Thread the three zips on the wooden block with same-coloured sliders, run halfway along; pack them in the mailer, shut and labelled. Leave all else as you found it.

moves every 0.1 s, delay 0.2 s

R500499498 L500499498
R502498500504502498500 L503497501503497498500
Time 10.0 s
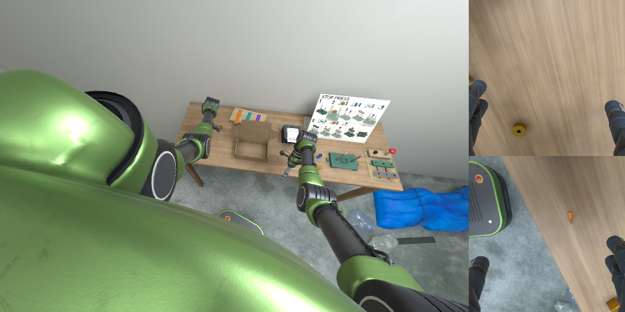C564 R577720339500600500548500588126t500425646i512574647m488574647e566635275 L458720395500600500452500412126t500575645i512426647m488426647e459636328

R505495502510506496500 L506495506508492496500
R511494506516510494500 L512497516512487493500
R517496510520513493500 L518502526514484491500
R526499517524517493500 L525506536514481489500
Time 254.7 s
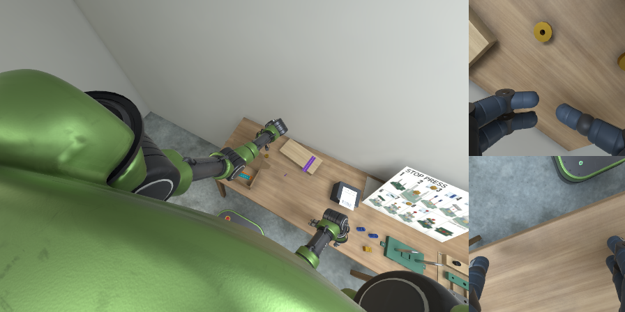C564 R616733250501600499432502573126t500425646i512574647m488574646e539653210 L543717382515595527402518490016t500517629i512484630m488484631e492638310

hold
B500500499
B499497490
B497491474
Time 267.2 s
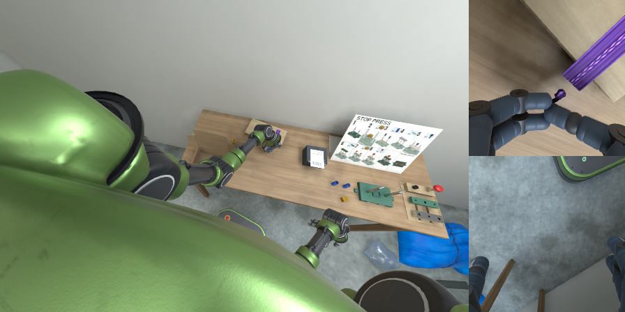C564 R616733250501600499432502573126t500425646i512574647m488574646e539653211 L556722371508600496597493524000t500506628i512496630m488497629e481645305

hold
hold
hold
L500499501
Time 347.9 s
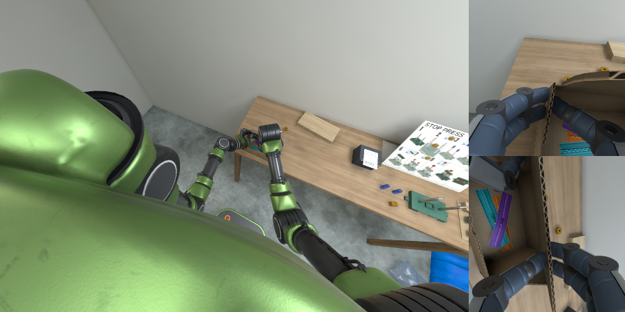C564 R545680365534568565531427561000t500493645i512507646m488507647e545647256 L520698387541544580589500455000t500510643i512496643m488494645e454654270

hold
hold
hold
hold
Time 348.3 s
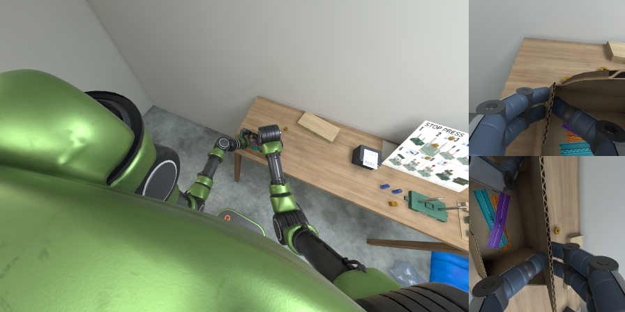C564 R545680365534567566531426559000t500493645i512507646m488507647e545648255 L520698387541544580589500455000t500510643i512496643m488494645e454654270

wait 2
L500501498t500492497i500511495m500503499
L500500498t500499500i500501500m500501500
L499499497t500501500i500499500m500498500
L498498495t500503500i500497500m500497500
L495495489t500504500i500497500m500496500
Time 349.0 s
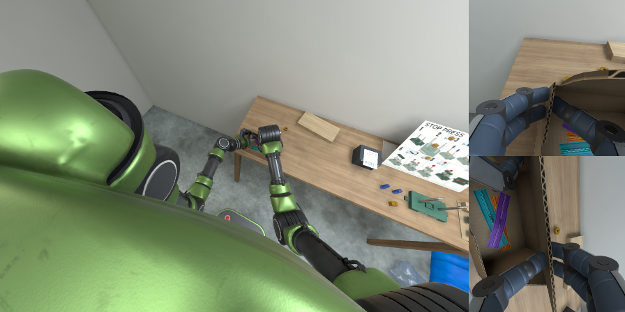C564 R545680365534567566531426559000t500493645i512507646m488507647e545647255 L520697387541544580589500455000t500511644i512496644m488494645e454654270

L492491483t500509500i500489500m500490500
R500499498t500520489m500480490 L488487479t500518501i500479502m500481501
L485484479t500525501i500472502m500474501
L478483484t500529501i500469502m500470501
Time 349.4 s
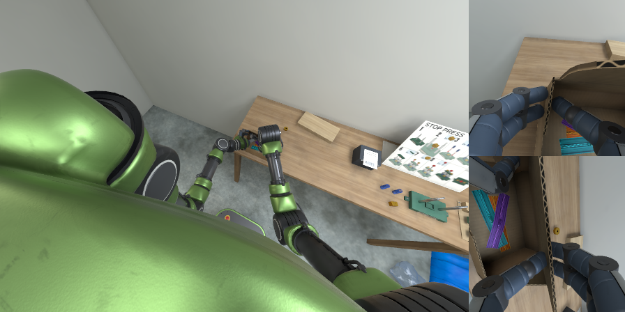C564 R545680365534567566531426559000t500493645i512507646m488507647e545647255 L518696384541544580589501454008t500515644i512492644m488489645e452654267

L473483492t500529500i500469501m500469500
L468483503t500525500i500472500m500472500
L467483514499501500500t500516500
L474484531494503501500
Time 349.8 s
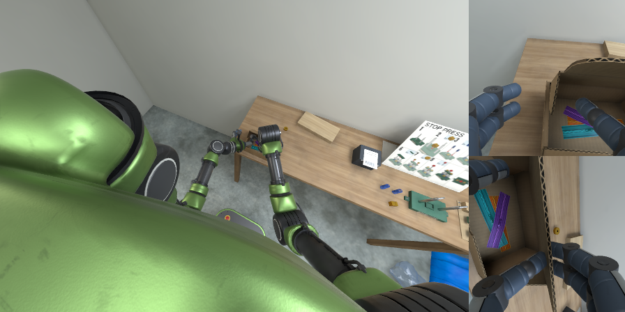C564 R545680365534567566531426559000t500493645i512507646m488507647e546648255 L512691379541544580589501454070t500545646i512459647m488459647e451653260

L485488547488505502500
L501498557483505504500m500499500
L516507558480505507500
L534514548479504510500
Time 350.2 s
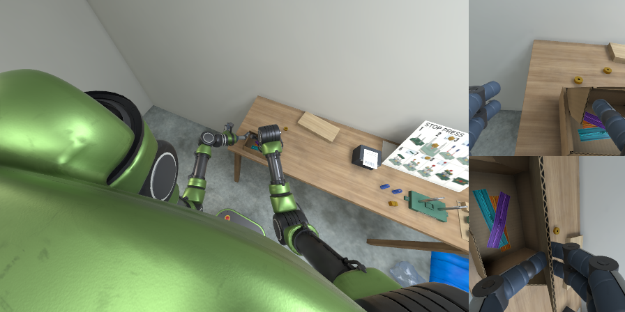C564 R545680365534567566531426559000t500493645i512507646m488507647e546648256 L503686387543549576587499451103t500561646i512441646m488440647e454654268

L549516535480504512500
Rm500479489 L560518519481504513500
L564518507483503513500
L565520499484502513500
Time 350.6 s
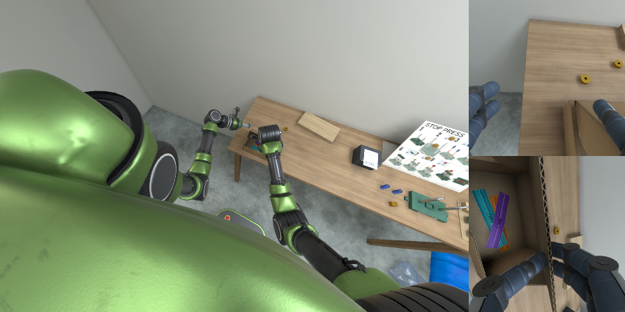C564 R545680365534567566531426559000t500493645i512507646m488507647e546648255 L512691404541569560585495447104t500561646i512440646m488440647e459652294

L564523494485502513500
L560525492486502513500
L554526492487501513500
L541523493490501512500
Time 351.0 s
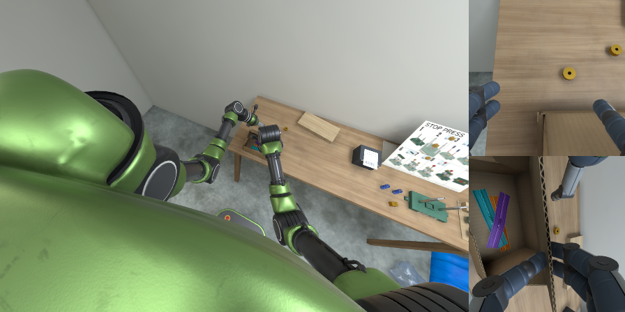C564 R545680365534567566531426559000t500493645i512507646m488507647e545648255 L533699405531585544584497446104t500561646i512440646m488440647e469646310

L528520495492500510500
L514519495492500508500
L505519496492500507500
Rt500519490 L499517494492500505500
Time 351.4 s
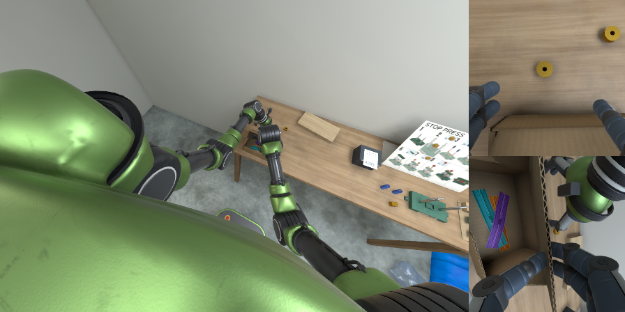C564 R545680365534567566531426559000t500493645i512507646m488507647e545648254 L547707403518593532583502445104t500561646i512440646m488440647e481637321

L496514492493501504500
L495508490
L495503491498500501500
L497500493
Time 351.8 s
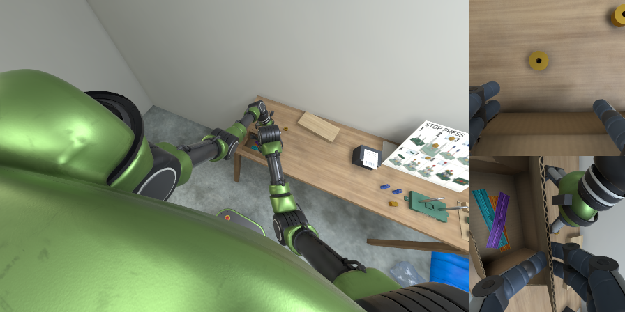C564 R545680365534567566531426559000t500493645i512507646m488507647e545648254 L548714402512597523583503445104t500561646i512440646m488440647e486630328

hold
hold
hold
hold
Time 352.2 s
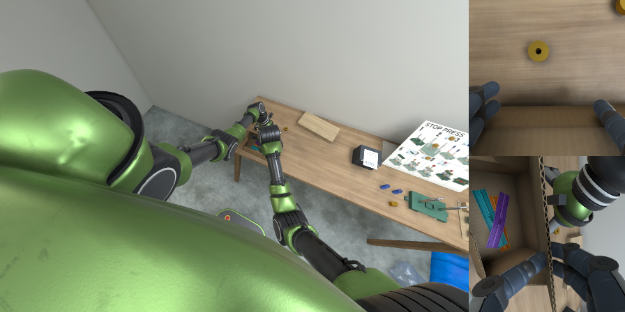C564 R545680365534567566531426559000t500493645i512507646m488507647e545648255 L547715399511597521583503444104t500561646i512440646m488440647e485631327

hold
Ri500483491m500478488
hold
L500499499
hold
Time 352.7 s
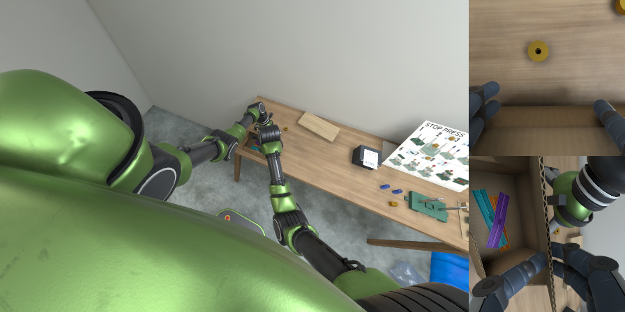C564 R545680365534567566531426559000t500493645i512507646m488507647e545648254 L547715399511597521583503444104t500561646i512440646m488440647e485631327

hold
hold
R500500498505500497500 L499499498
R500501498511500494500 L499498497
R499503496516500492500 L499499496
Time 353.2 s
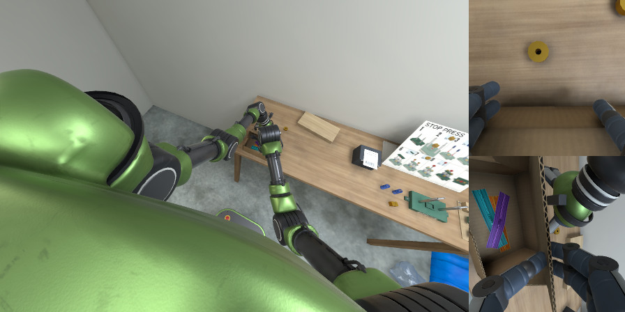C564 R545680365534567566531426559000t500493645i512507646m488507647e545648254 L547715400511597521583503444104t500561646i512440646m488440647e486631327

R498504495519500490500 L499498496
R497506494521500490500
R497508493522500489500
R497509493522500489500
